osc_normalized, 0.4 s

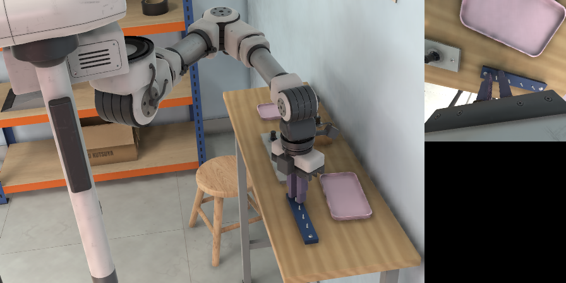R 554 -129 829, 1 0 -100, 33 -94 1, 15. Base. Camera 120 -1015 1579, 23 82 -52, 95 -31 -7

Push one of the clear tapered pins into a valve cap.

[0.000, 0.000, 0.000, 0.000, 0.000, 0.000, 0.84, 0.000, 0.000, 0.000]
